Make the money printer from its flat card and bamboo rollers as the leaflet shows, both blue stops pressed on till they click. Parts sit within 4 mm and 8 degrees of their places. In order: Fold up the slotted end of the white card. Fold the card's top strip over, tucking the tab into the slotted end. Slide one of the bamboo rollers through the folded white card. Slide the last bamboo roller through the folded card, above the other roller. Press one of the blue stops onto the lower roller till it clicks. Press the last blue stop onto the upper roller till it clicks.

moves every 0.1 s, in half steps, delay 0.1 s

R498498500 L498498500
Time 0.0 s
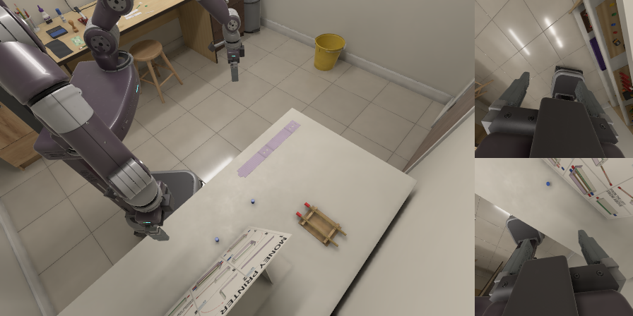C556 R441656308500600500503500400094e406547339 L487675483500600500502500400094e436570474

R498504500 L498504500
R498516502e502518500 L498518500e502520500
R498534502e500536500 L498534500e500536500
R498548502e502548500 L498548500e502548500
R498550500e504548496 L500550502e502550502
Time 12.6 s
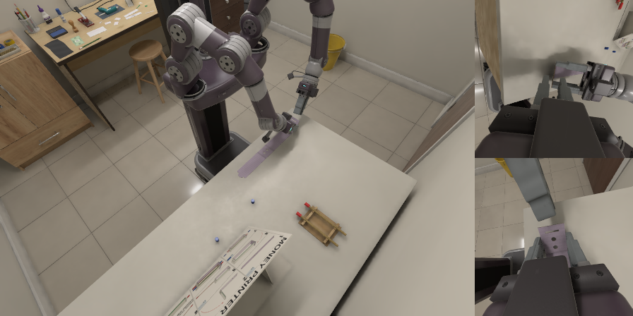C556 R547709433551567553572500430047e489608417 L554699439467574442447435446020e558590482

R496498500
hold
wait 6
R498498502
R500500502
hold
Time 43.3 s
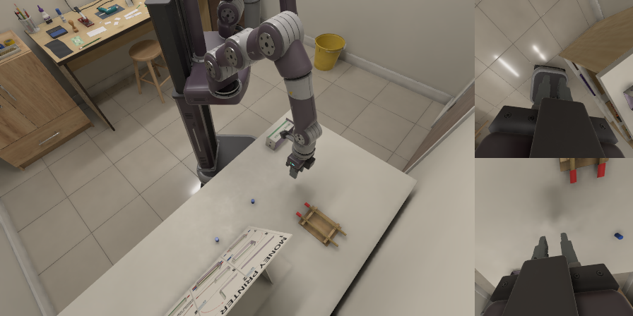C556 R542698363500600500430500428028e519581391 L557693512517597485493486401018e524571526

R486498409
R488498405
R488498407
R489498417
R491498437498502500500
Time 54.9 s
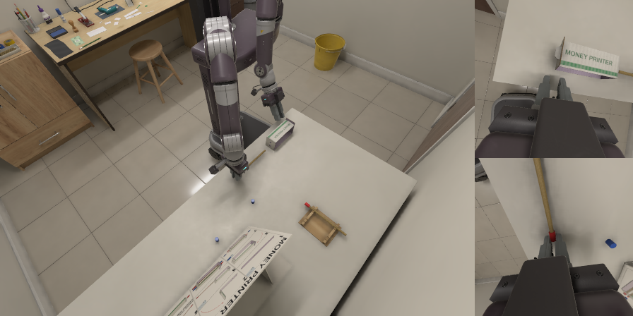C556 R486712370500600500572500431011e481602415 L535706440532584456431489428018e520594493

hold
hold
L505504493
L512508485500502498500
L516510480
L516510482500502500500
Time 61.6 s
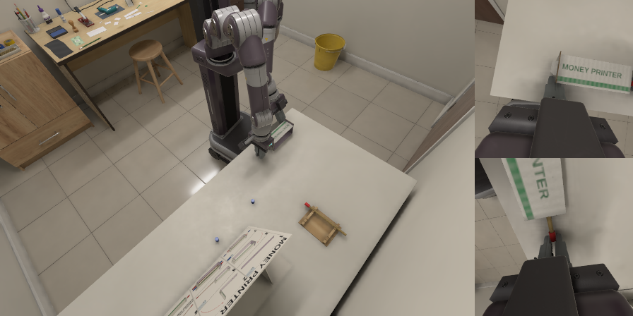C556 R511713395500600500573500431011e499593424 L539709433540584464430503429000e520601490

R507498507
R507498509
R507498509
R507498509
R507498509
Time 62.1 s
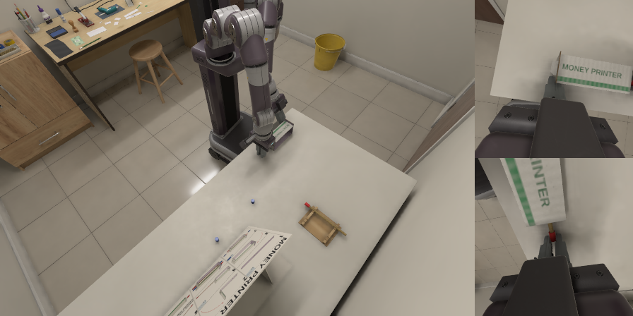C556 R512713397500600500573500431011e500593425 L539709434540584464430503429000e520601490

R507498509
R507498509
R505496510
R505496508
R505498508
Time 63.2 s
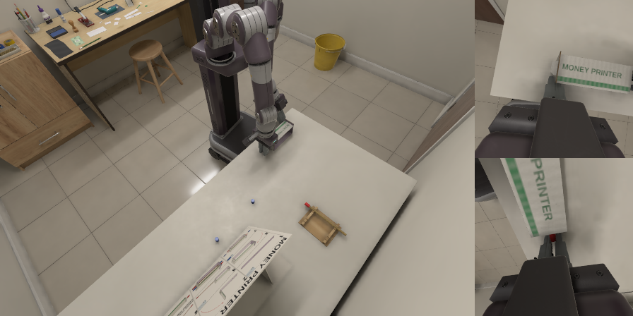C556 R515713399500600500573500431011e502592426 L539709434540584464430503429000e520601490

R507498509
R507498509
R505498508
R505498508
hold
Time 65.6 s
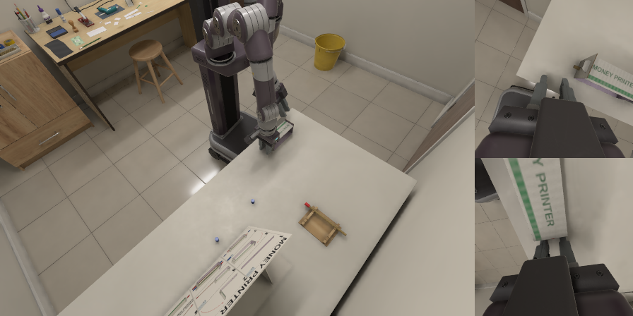C556 R516712401500600500573500431024e503591428 L544705449545586475455497411028e520594493

R496488498 L571496579493430511500
R496488498 L571496579493430509500
R496488498 L571496579493430509500
R496488498 L569496577493432511500
R494486497 L569496579493432511500
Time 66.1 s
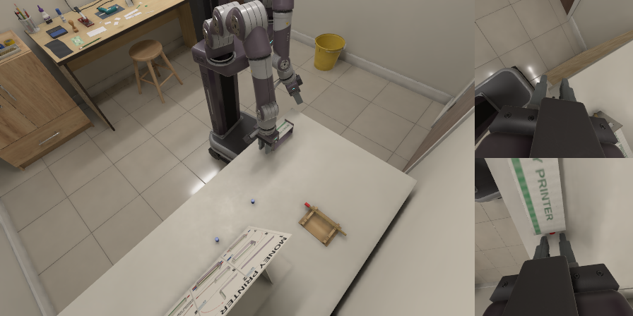C556 R515709400500600500573500431024e502589428 L562705468545590498516489402028e533589495

R494484499 L569496577491432509500
R496482498 L566496575491430509500
R496480498 L566496575491430509500
R496480498 L564494576491432509500
R496480498 L564494576491434509500
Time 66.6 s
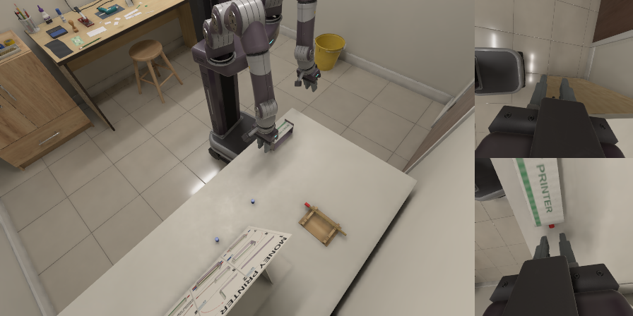C556 R514705399500600500573500431024e500587429 L580704487532594514571486431028e551585501

R498480498 L564494574491434509500
R498480500 L564496572489432509500
R498480502 L564496570489432509500
R498480502 L566496569489434507500
R498480502 L566494569489434507500
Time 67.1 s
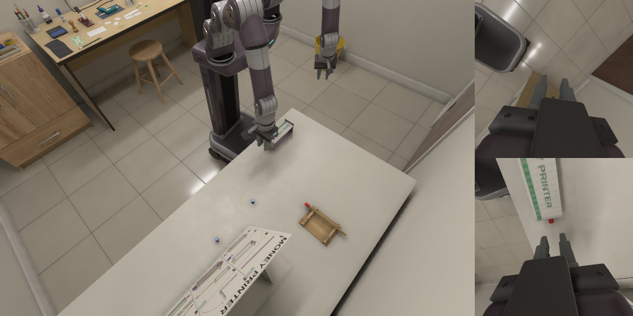C556 R514700398500600500573500431024e499583431 L597703506512598518598490486028e570583514

R498482502 L566494567487434507500
R500482502 L565494565487434507500
R500484502 L565494565487434507500
R500486502 L565494565485434508500
R498486502 L567494565485434506500
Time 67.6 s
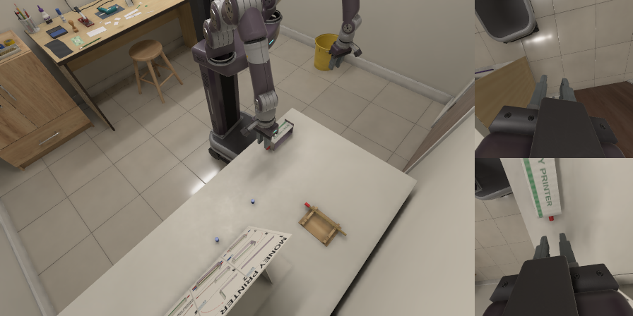C556 R514696398500600500573500431024e498580433 L614702523496600508589500545028e586583532

R498488502 L569494565485434506500
R498488502 L569494565483434506500
R500490500 L571494563482434504500
R500490500 L571494563482436504500
R498492500 L573494565480436502500
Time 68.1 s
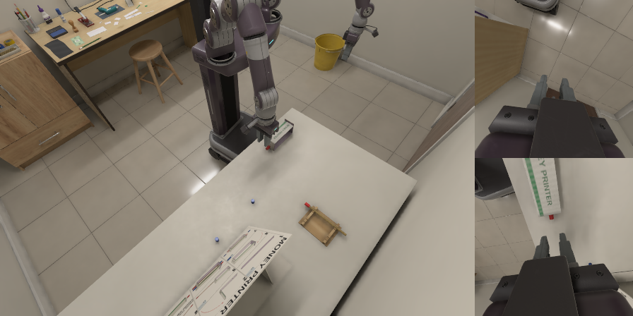C556 R514694398500600500573500431024e498579434 L633701540491599488548515587028e596587552

R498494502 L571494563480438502500
R498494502 L567492559482442502500
L553494545486454501500
R498496500 L535496530490468499500
L518496514496484498500
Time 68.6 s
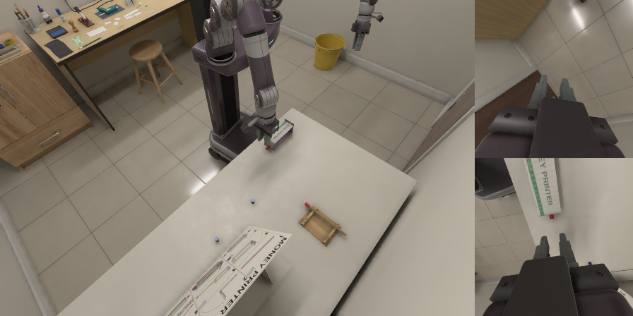C556 R514692399500600500573500431024e497578435 L649699554499595470501530595028e602594569

L505498506
L498498500
R498498500
hold
hold
R496500500
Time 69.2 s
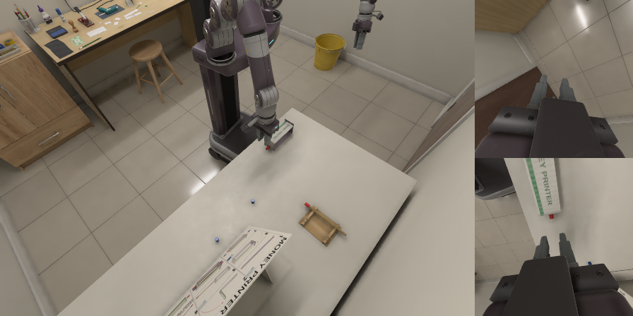C556 R514692399500600500573500431024e497578435 L651699555501595469497531595028e602595570

R496500498 L496498498
hold
hold
hold
B500499499
B501493493
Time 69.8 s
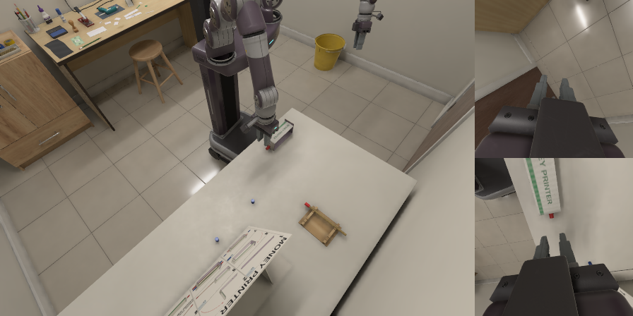C556 R514692398500600500573500431024e497578435 L650699555501595469497531595028e602595570

B503482482
B505468468
B506455456
B506445446
B507439440
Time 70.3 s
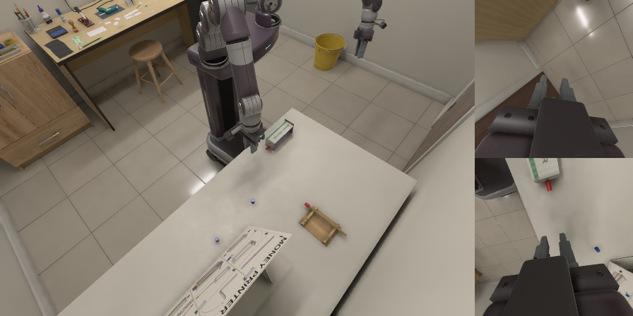C556 R496692387500600500567500425024e482578424 L646700532498595469505532595028e598594550

B507436437
B507437437
B507440440
B506447447
B505456456
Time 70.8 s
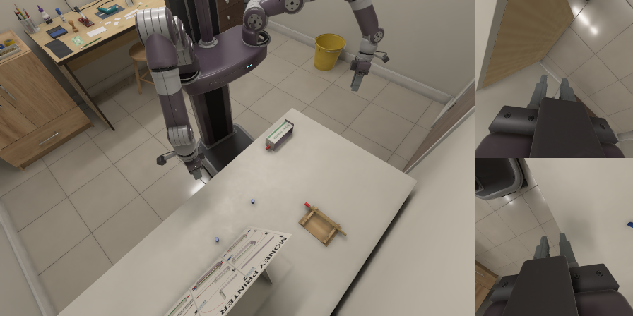C556 R444693361500600500549500413024e440578401 L622699470492595470526531592028e580595499

B504469468
B503482481
B503492491
B508491487
B516481473
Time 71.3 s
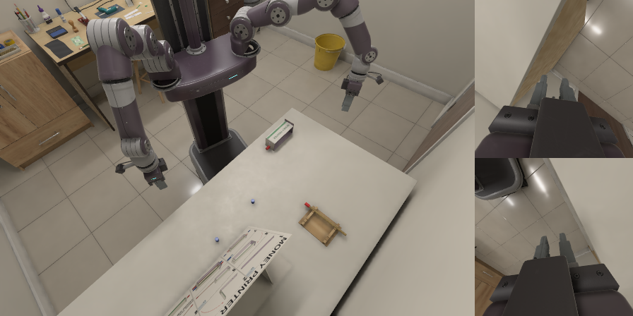C556 R419692354500600500539500408024e419578394 L607699444489595471535531588028e569595477

B525469457
B532459445
B536452437
B538449433
B538450433
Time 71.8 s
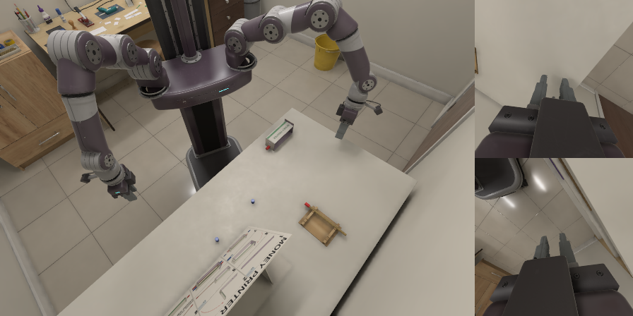C556 R389693342500600500524500403024e395578381 L589699400484595473549531582028e556595439

B535454437
B531460445
B524469457
B516480472
B507491487
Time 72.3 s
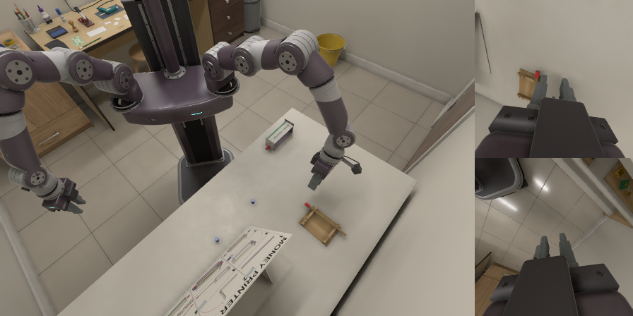C556 R346693333501600500503500400024e361578371 L554699348479595478565531570028e531594394

hold
R507494505
hold
hold
hold
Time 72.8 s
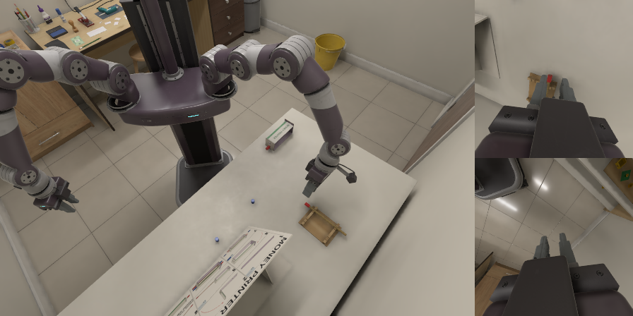C556 R343692334500600500501500400024e357578370 L551699344478595477566531568028e528595389

hold
hold
hold
hold
hold
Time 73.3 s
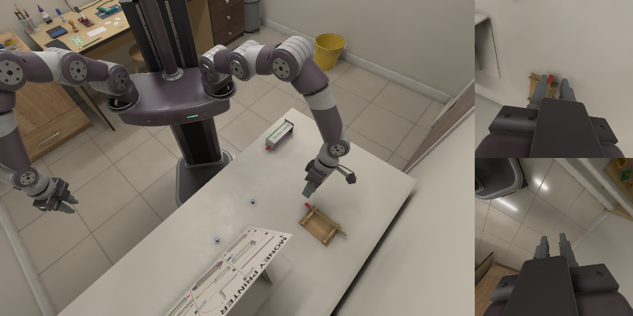C556 R343692333500600500501500400024e357578370 L551699344478595478566531568028e527595389

L507496505500498500500
L515496508500496500500
L513496507
hold
L500498502
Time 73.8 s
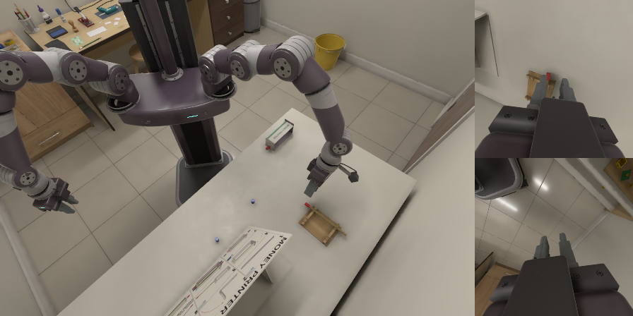C556 R343692333500600500501500400024e357578370 L553699345478595477565531569028e528595390

hold
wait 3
L493510493500502500500
L486522483500504500500
L482534478500504500500
L480538478500504500500
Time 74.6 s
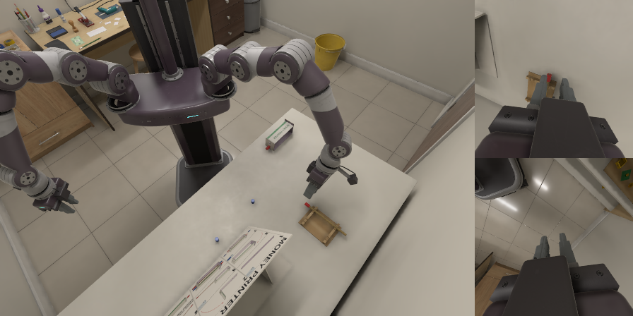C556 R343692333500600500501500400024e357578370 L552701343478595478566531568028e528597389

L484536484498504498500
L487532489
L491526493
L494522497500500500500
L498514500
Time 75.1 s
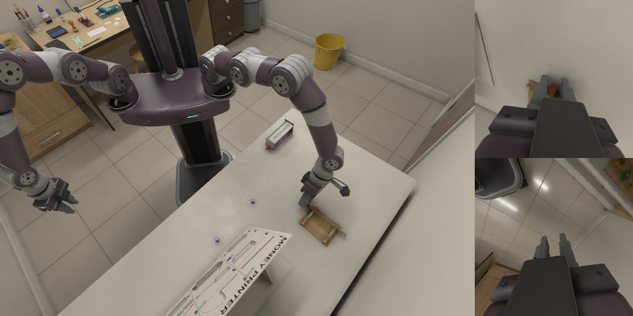C556 R343692333500600500501500400024e357578370 L548711338478595478568531567028e528605384

hold
hold
hold
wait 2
L500496500
hold
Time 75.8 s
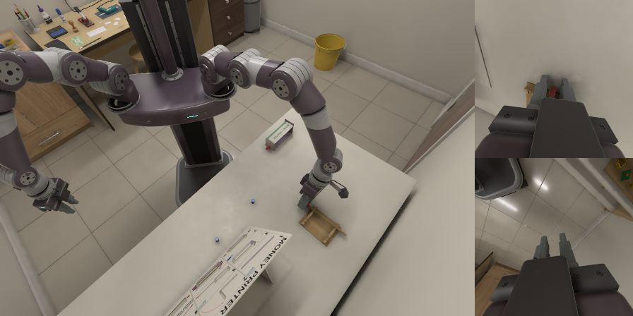C556 R343692333500600500501500400024e357578370 L548713338478595478568531567028e528606384

hold
hold
L500498502500500500472
hold
hold
hold
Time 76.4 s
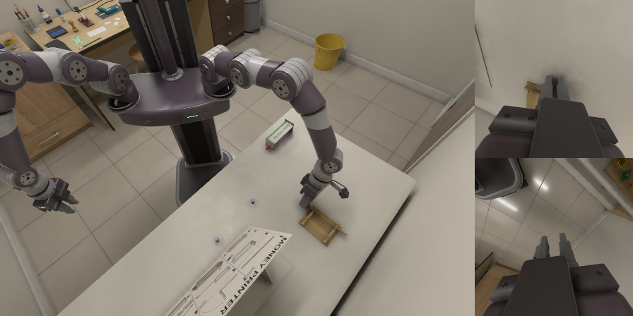C556 R343692333500600500501500400024e357578370 L548713338478595478568531567011e528606384

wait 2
L498478502
L500456504500504498500
L508448515497524494500
L513454529497548490500
L520470536497562486500
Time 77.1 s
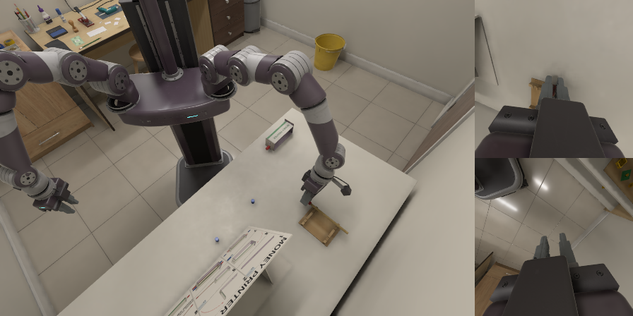C556 R343692333500600500501500400024e357578370 L549706339479595479573530562011e527601385

L522486536496566484500
L522496538494568483500
L522498538494570483500
L522496538494570483500
L522496536496566482500
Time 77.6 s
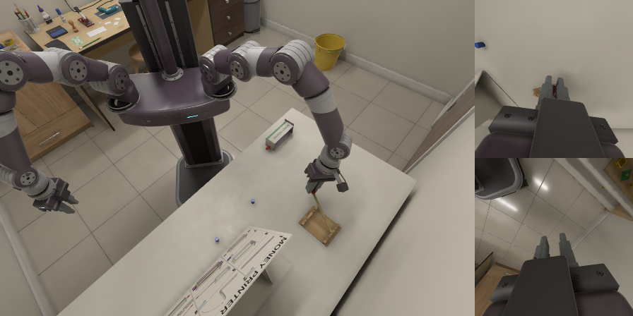C556 R343692333500600500501500400024e357578370 L554702349482597487598519508011e528597389

L519496530497552486500
L512496521497538490500
L507498511497522494500
L501498506500508498500
L498498502
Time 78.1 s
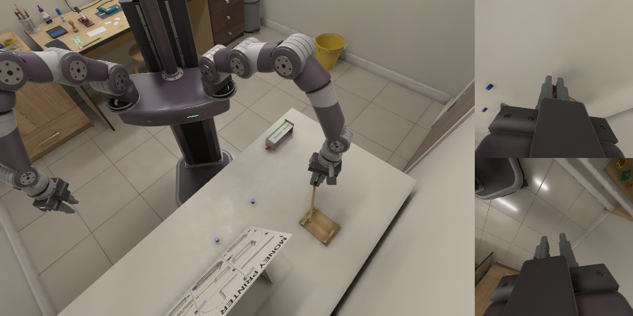C556 R343692333500600500501500400024e357578370 L559702355488599490594508467011e529594392

hold
hold
hold
B500500503
B499500511
B498500523
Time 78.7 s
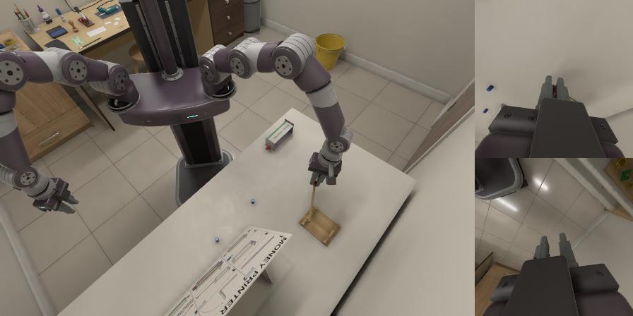C556 R343692333500600500501500400024e357578370 L559702355488599490594508467011e529594392

B497499536
B497499549
B496499559
B495499566
B494499573
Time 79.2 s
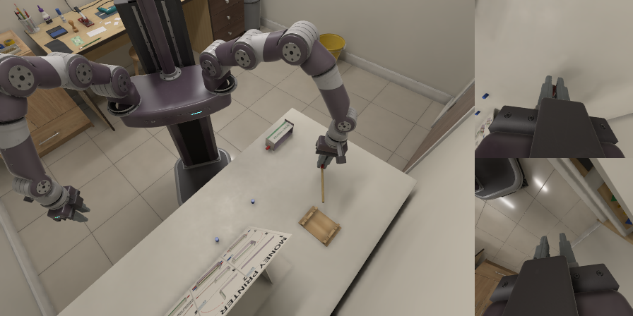C556 R359692324500600500515500401024e368578363 L570702376490599489598508480011e535594408

B494499578
B494498581
B494498581
B495499578
B495499574
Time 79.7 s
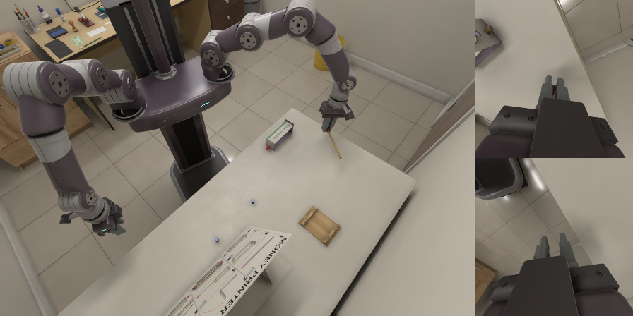C556 R394692313500600500542500409024e392578353 L582702422493599486599508508011e540594443

B495499568
B495499560
B496499549
B497499538
B498500526
